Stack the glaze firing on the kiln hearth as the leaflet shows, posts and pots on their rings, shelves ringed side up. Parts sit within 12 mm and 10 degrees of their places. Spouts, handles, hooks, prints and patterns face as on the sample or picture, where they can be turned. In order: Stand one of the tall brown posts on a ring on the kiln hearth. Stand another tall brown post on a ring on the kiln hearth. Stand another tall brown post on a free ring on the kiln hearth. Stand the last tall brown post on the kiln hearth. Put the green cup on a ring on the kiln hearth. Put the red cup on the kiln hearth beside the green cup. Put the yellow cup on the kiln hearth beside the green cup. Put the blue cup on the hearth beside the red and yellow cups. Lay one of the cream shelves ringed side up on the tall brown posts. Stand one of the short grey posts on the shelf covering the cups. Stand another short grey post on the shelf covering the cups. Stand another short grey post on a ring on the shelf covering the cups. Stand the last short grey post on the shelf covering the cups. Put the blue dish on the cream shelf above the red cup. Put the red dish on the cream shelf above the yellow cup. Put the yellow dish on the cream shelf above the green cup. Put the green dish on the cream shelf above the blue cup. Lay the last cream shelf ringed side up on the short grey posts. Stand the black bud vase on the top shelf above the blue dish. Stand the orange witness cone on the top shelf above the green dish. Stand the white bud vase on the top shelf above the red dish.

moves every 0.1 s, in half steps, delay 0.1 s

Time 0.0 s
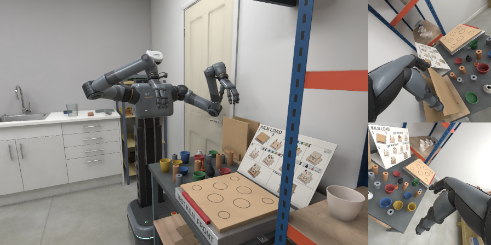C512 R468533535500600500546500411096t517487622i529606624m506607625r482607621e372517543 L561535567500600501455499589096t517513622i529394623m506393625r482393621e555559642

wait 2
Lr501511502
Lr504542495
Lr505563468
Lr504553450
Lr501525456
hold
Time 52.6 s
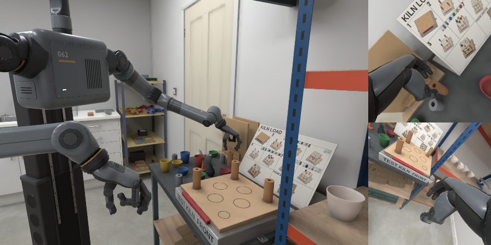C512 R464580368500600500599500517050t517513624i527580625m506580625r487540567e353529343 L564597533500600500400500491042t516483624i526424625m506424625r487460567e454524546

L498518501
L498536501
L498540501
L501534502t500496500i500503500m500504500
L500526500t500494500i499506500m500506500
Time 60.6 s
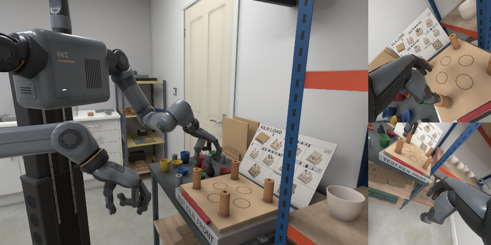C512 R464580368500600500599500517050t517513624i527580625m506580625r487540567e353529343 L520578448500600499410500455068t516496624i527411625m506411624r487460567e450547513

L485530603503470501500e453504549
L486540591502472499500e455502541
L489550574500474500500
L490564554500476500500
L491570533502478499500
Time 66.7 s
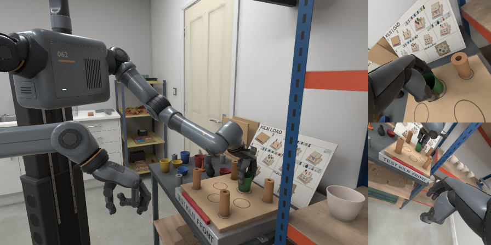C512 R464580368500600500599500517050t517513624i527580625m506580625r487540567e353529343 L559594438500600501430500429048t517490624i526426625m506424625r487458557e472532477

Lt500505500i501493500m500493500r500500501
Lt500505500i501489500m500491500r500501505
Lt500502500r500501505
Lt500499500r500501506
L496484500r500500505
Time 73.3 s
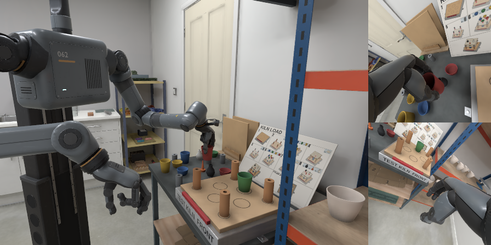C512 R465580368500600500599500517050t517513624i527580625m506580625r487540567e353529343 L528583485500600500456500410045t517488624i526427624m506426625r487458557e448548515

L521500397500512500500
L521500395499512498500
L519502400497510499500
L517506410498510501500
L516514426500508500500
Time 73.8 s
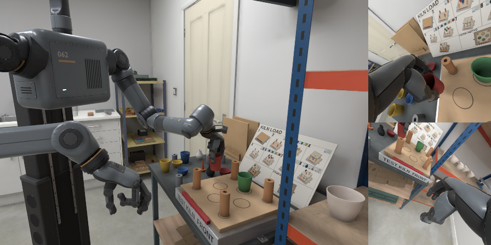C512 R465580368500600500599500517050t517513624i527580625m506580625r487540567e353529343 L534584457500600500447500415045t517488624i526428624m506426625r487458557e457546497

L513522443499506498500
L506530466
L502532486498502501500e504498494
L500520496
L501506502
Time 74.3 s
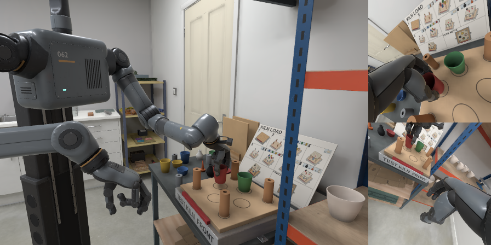C512 R465580368500600500599500517050t517513624i527580625m506580625r487540567e353529343 L536591445500600500443500418045t517488624i526428624m506426625r487458557e460544491

hold
hold
hold
L499508503
L501514506
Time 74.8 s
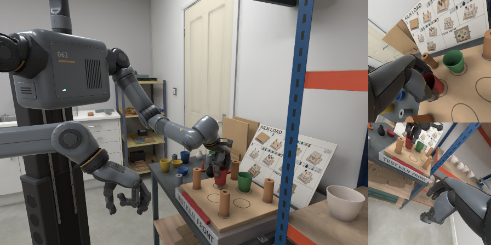C512 R465580368500600500599500517050t517513624i527580625m506580625r487540567e353529343 L536592446500600500443500418045t517488624i526428624m506426625r487458557e460544491

L501514506
L502512504t500493500i500502500m500505499r500499499
L500508500t500498500i500501500m500502500r500499500
Lt500501500i500499500m500499500r500501500
L500502500t500501500i500499500m500498500r500501501
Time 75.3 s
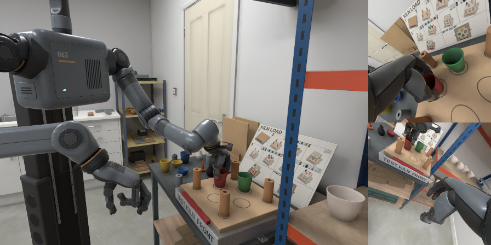C512 R465580368500600500599500517050t517513624i527580625m506580625r487540567e353529343 L536594447500600500443500418047t517490624i526427624m506425625r486457557e459544491

Lt500502500i500498500m500498500
Lt500502500i500497500m500497500
Lt500505500i501492500m500493500r500500501
Lt500505500i501489500m500490500r500501505
Lt500502500r500501505
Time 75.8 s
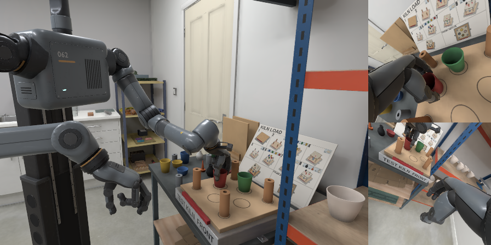C512 R465580368500600500599500517050t517513624i527580625m506580625r487540567e353529343 L536595447500600500443500418059t517494624i527419625m506418625r487458559e459544491

Lt500499500r500501506
L497492499i500498500m500499500r500501505
L491472500
L483458506500496500500
L471464518500492500500
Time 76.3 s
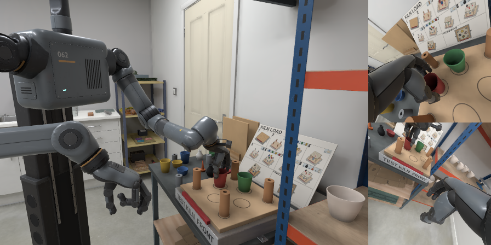C512 R465580368500600500599500517050t517513624i527580625m506580625r487540567e353529343 L534589447500600500444500417063t517493624i527414625m506414625r487460566e458545492

L461478534502490499500t500502500i500497500m500497500
L453492560502488499500
L449502580500484500500e455518559
L448508591500482500500
L446510595501480502500t500501500
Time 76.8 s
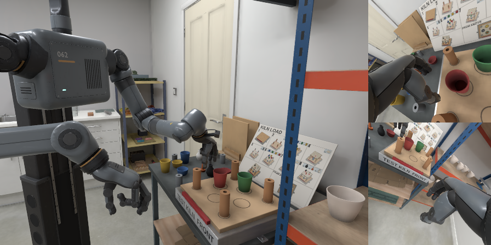C512 R465580368500600500599500517050t517513624i527580625m506580625r487540567e353529343 L522587464501600500456500410067t517495624i527411625m506411625r487460566e447550505

L442514592501480502500
L436516588501482502500
L428518581500480500500e426502553
L424520577502480499500e424496550
L419522572503482501500e419494543
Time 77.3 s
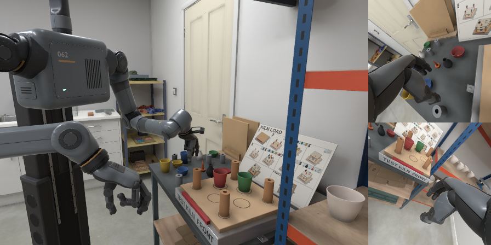C512 R465580368500600500599500517050t517513624i527580625m506580625r487540567e353529343 L503592489500600500473500404068t517496624i527411625m506411625r487460566e427551521

L415524567501480502500e413490537
L412524562501480502500e412482533
L415522558500482500500e415476530
L425520556500486500500e423474528
L437518550501490502500e436472524
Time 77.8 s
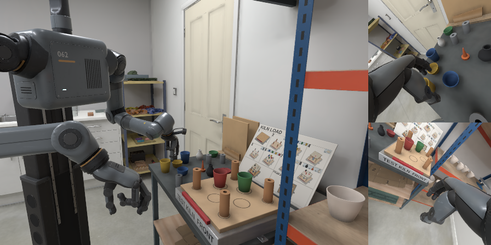C512 R464580368500600500599500517050t517513624i527580625m506580625r487540567e353529343 L481598506500600499490500401068t517496624i527411625m506411625r487460566e403546530

L455520539e452474521
L472518529
L487510515
hold
hold
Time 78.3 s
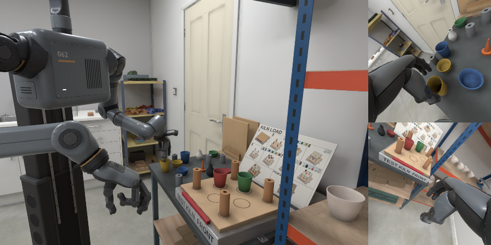C512 R465580368500600500599500517050t517513624i527580625m506580625r487540567e353529343 L474601513500600500492500400068t517496624i527411625m506411625r487460566e395542534

L498516501
L497532504
L497534504
L499532503t500498500i500503500m500503500
L498524501t500495500i499505500m500505500
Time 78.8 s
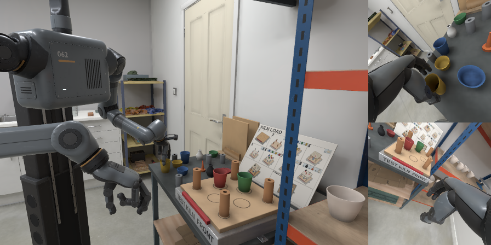C512 R464580368500600500599500517050t517513624i527580625m506580625r487540567e353529343 L473608514500600500492500400067t517495624i527412625m506411625r487460566e395542533

L500514500i499506500m500505500
L500506500t500496500i499505500m500505500
Lt500496500i500505500m500505500
Lt500496500i500505500m500505500
Lt500496500i500505500m500505500
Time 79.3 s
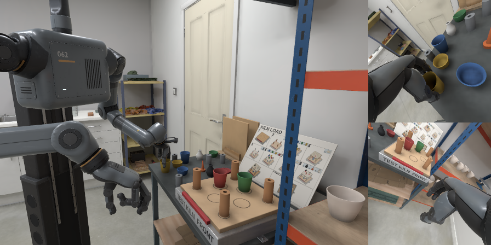C512 R465580368500600500599500517050t517513624i527580625m506580625r487540567e353529343 L473610514500600500492500400052t517489624i527420625m506419625r487460566e396542533

Lt500496500i500505500m500505500
Lt500496500i500505500m500505500
Lt500501500i500499500m500505500
Lt500497500i500501500m500501500
Lt500492499i500502500m500502499r500499498
Lt501487498i500505499m500503498r500500497
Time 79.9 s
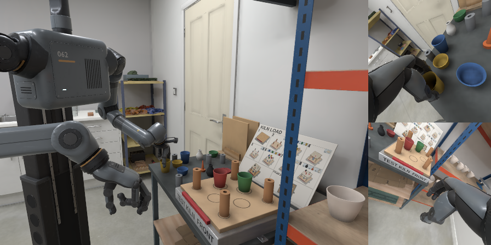C512 R465580368500600500599500517050t517513624i527580625m506580625r487540567e353529343 L473610513500600500492500400047t517487624i526423625m506423625r487460566e395542533

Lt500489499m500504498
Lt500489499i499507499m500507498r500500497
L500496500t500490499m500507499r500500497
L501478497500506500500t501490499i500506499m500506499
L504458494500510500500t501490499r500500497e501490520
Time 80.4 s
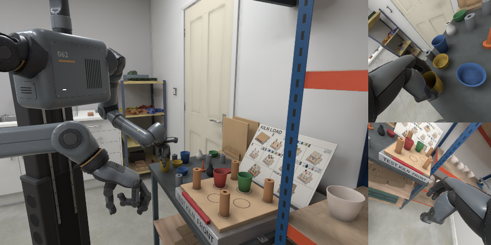C512 R465580368500600500599500517050t517513624i527580625m506580625r487540567e353529343 L473608513500600500490500401045t517486623i526424624m506424624r487460561e395542533

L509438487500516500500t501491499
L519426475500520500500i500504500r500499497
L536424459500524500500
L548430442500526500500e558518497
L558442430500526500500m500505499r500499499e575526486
